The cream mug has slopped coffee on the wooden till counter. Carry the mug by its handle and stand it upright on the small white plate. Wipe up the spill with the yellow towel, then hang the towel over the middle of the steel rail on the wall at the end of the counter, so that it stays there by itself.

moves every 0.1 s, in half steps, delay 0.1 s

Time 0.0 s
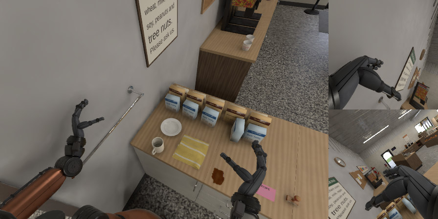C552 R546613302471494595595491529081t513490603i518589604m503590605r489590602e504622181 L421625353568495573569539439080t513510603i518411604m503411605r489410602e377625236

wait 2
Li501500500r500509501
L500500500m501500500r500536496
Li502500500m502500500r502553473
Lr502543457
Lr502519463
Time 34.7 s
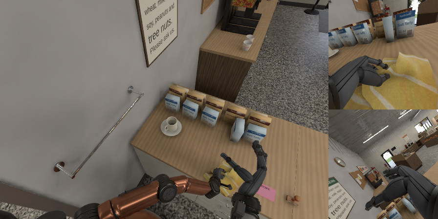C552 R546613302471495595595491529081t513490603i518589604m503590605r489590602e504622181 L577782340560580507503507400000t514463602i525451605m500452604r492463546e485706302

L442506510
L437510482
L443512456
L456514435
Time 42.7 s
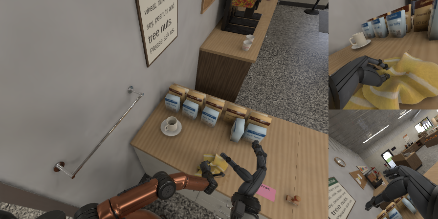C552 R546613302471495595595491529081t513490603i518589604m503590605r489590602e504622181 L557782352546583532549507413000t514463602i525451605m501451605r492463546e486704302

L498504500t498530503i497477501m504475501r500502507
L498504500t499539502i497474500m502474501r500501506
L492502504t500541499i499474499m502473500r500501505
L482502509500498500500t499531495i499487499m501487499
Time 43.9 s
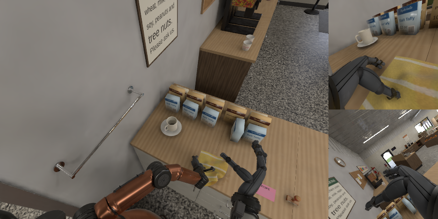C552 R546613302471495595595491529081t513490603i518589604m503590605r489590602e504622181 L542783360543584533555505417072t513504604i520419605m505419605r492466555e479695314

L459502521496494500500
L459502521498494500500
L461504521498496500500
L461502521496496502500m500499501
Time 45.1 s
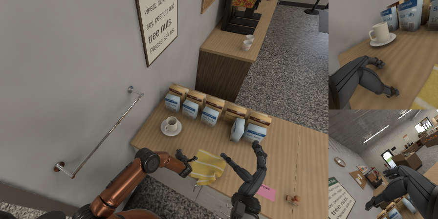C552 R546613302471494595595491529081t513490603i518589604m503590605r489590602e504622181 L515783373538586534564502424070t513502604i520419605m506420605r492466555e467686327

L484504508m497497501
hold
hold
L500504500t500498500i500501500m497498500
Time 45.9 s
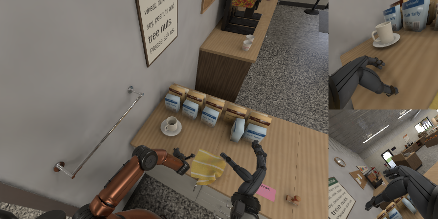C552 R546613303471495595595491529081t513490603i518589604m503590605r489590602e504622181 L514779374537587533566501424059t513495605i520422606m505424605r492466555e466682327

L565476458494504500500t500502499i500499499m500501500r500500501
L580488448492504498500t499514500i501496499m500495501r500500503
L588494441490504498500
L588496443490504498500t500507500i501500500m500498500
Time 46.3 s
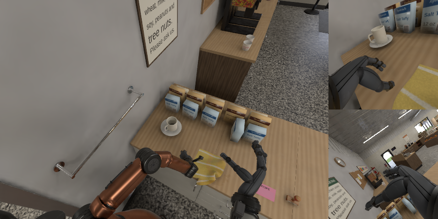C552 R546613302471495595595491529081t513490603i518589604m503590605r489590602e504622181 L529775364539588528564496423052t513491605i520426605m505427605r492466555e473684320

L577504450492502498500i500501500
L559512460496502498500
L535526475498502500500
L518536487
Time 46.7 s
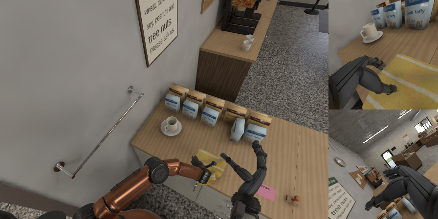C552 R546613302471495595595491529081t513490603i518589604m503590605r489590602e504622181 L545777354540589523562492422056t513495605i520426605m505426605r492466556e480693313

L508530496
L502520500
L494512504
L488510506
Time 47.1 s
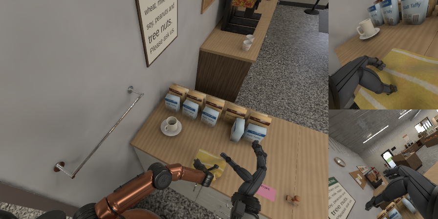C552 R546613302471495595595491529081t513490603i518589604m503590605r489590602e504622181 L546782353540589523562492422056t513495605i520426605m505427604r492466556e481697311

L482508513500498502500
L478508517500498504500
L477508519500498504500m499495502
L475508519500498504500m499494502
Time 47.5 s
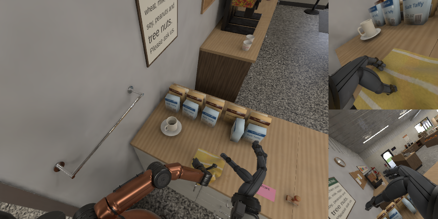C552 R546613302471494595595491529081t513490603i518589604m503590605r489590602e504622181 L543783356538589524563494422054t513495605i520426605m506430604r492466556e480696313

L475508519500498504500m499493502
L476508517500498504500m498493502
L476510517500498504500m498492502
L475510519500496504500
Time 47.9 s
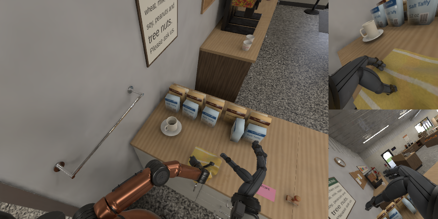C552 R546613302471494595595491529081t513490603i518589604m503590605r489590602e504622181 L538783359535590526564497423055t513495605i520426605m506429605r492466556e479695315

L475510519m498492501
L478510517500498502500m498492501
L484510508m498492501
hold
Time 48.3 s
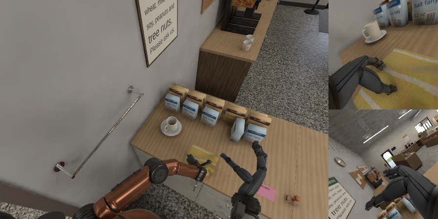C552 R546613302471494595595491529081t513490603i518589604m503590605r489590602e504622181 L534783363533590528565500424056t513495605i520426605m506426605r492466556e477695317

hold
L496510502
hold
Lm498496501
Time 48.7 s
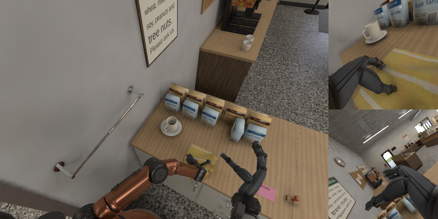C552 R546613302471494595595491529081t513490603i518589604m503590605r489590602e504622181 L534783363532590528565500424057t513495605i520426605m506425605r492466556e477695317

L496504500
L496498502t500497500i500503500m499502501
L494492504t500491500i499505500m500505500r500500499
L492488504t501480498i499510500m500511498r500500497
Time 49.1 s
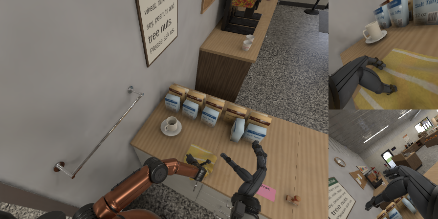C552 R546613302471495595595491529081t513490603i518589604m503590605r489590602e504622181 L533782363532591527565499424052t513492605i520429605m505426606r492466556e477694317

L492488506502496504500t502470493i499516498m500516496
L488494510504492510500t500503500i501501500m500503500r500500501
L486500512504490512500
L484504512504490512500
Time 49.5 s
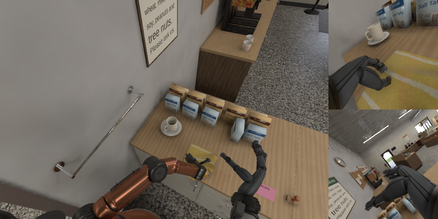C552 R546613302471494595595491529081t513490603i518589604m503590605r489590602e504622181 L531781365527592530568504427028t514477603i520437605m505436604r492466554e477695317

L488508508i500497500
L496512502
L498514500
L500514500
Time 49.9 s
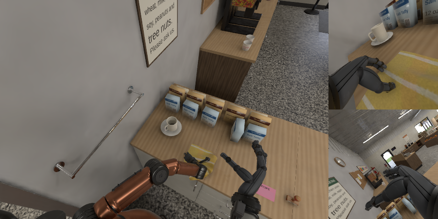C552 R546613302471495595595491529081t513490603i518589604m503590605r489590602e504622181 L529783366522592532570508429043t513488605i520432605m505433605r492466555e478698315

hold
L500510500t499501500
hold
hold
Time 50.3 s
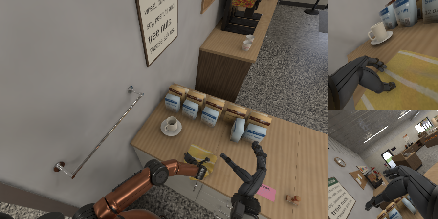C552 R545613302471494595595491529081t513490603i518589604m503590605r489590602e504622181 L529783366523592532570507429043t514488604i520432605m505433605r492466555e478698316

L498510500498500500500t498501500i500501500
L498510500496502498500t498500500
Lt499489499i499506500m500506499r500500499
Lt501477496i499511499m500511498r500500497
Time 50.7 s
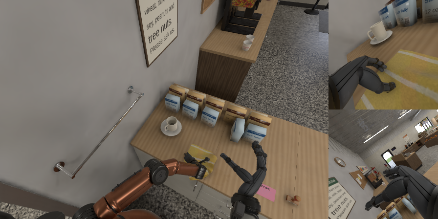C552 R546613302471494595595491529081t513490603i518589604m503590605r489590602e504622181 L529783366524592530569505428042t514488604i520433605m505433605r492466555e477697316

Lt502465488i499517496m499517495
Lt503468487i499518495m499517495
L500506500502498502500t498515504i501495501m500496503r500500503
L500502500t497521509i501492503m501491505
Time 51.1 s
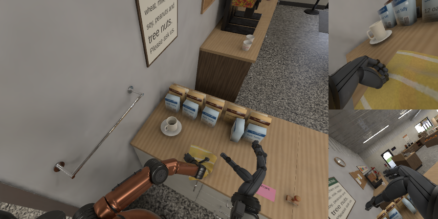C552 R546613302471495595595491529081t513490603i518589604m503590605r489590602e504622181 L529784366523592531570507429000t515458597i519449603m505451600r492466553e478699316

Lt498521507m501489506r500500502
L500504500500500500500t499506502i500501501m500496504
L500506500502500502500t500495499i500503499m500500501r500500499
L500508500502498502500t501484495i499508498m500505499r500500497
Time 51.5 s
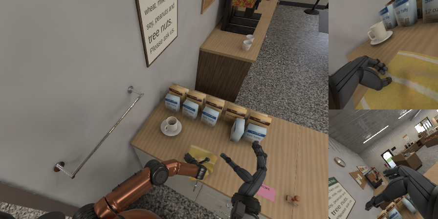C552 R546613302471494595595491529081t513490603i518589604m503590605r489590602e504622181 L529783366522592532570508429017t513474603i520443605m505446604r492466555e478699315

L500508498502498502500t503473488i498513496m499510496
L500508498502498504500t504473485i498514495m499513495r500500498
L500506498502498504500t502482490i499511496r500500498
L502504498502500502500t498514507i501499502m501496505r500500503
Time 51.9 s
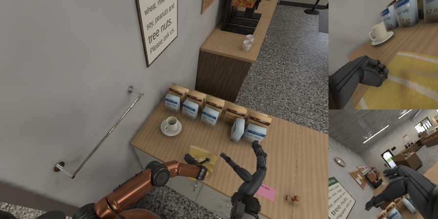C552 R546613302471495595595491529081t513490603i518589604m503590605r489590602e504622181 L529784367519592534571511430000t515454597i519450603m505456599r492466552e479701313

L502502498t498513508m501495506
Lt498510507i500501502m501496506
Lt498503503i500503501m500498504r500500501
Lt499498501i500505500m500500503
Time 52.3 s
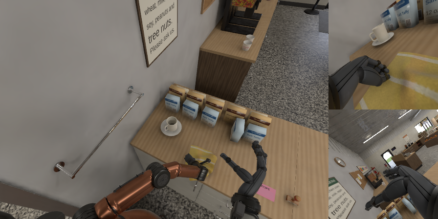C552 R545613302471494595595491529081t513490603i518589604m503590605r489590602e504622181 L529783366519592535571512430000t513464604i520450606m505456603r492466555e479701313

L500500502500500500500t499496500i500507499m500501502
Lt499495500i500506500m500501502
Li500506499m500503501
Li500506498m500503501
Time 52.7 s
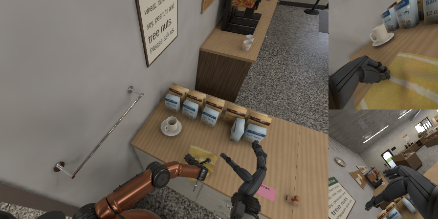C552 R546613302471495595595491529081t513490603i518589604m503590605r489590602e504622181 L529783366519592536571512431000t513463605i520456606m505458604r492466555e479700313

Li500506498m500504501
Lt500489497i498503499m500502499
Lt502475489i496509496m499508494r500500498
Lt505463479i494515492m498514490
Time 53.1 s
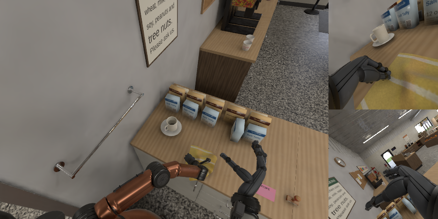C552 R546613302471494595595491529081t513490603i518589604m503590605r489590602e504622181 L529783367519592536571512431000t513463605i521458605m505459605r492466555e479700313

Lt506461475i494519490m498516489r500500497
Lt506464477i494518491
Lm498515491r500500498
Lr500500498
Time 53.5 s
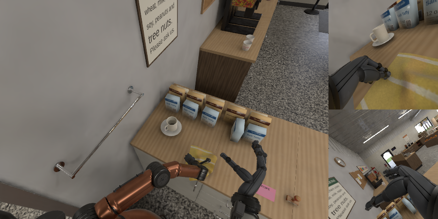C552 R546613302471495595595491529081t513490603i518589604m503590605r489590602e504622181 L529783367519592536571512431000t513459604i520460605m505460604r492466552e479701313

Lr500500498
Lr500500498
Lr500500498
Lr500499498
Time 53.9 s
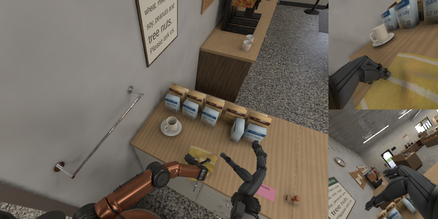C552 R546613302471495595595491529081t513490603i518589604m503590605r489590602e504622181 L529783367519592536571512431000t513459604i520460605m505460604r492466550e479701313

Lr500499498
hold
Lr500499499
hold
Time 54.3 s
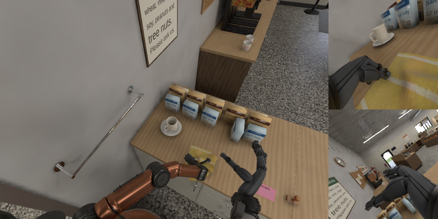C552 R546613302471495595595491529081t513490603i518589604m503590605r489590602e504622181 L529783367519592536571512431000t513459604i520460605m505460604r492465548e479701313

Lr500499499
hold
hold
hold
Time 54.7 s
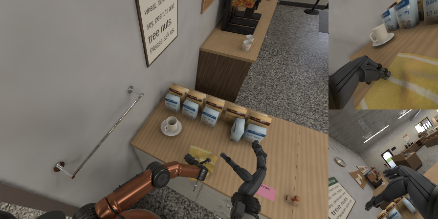C552 R546613302471495595595491529081t513490603i518589604m503590605r489590602e504622181 L529783367519592536571512431000t513459604i520460605m505460604r492464547e479701313

hold
hold
hold
hold
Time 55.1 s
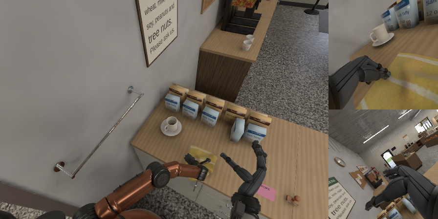C552 R546613302471495595595491529081t513490603i518589604m503590605r489590602e504622181 L529783367519592536571512431000t513459604i520460605m505460604r492464547e479701313

hold
hold
hold
hold
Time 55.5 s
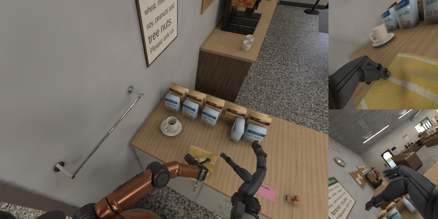C552 R546613302471495595595491529081t513490603i518589604m503590605r489590602e504622181 L529783367519592536571512431000t513459604i520460605m505460604r492464547e479701313

hold
hold
hold
hold
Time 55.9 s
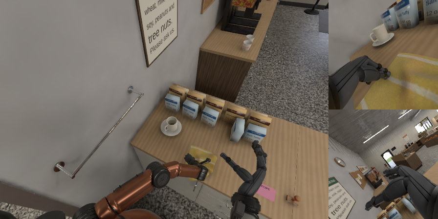C552 R546613302471495595595491529081t513490603i518589604m503590605r489590602e504622181 L529783367519592536571512431000t513459604i520460605m505460604r492464547e479701313

hold
hold
hold
hold
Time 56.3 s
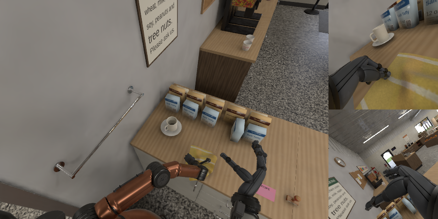C552 R546613302471495595595491529081t513490603i518589604m503590605r489590602e504622181 L529783367519592536571512431000t513459604i520460605m505460604r492464547e479701313

hold
hold
hold
hold
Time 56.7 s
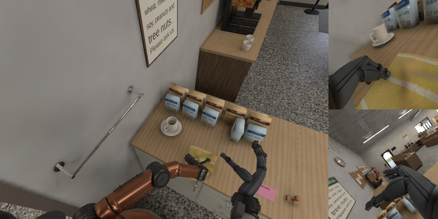C552 R546613302471495595595491529081t513490603i518589604m503590605r489590602e504622181 L529783367519592536571512431000t513459604i520460605m505460604r492464547e479701313

hold
hold
hold
hold
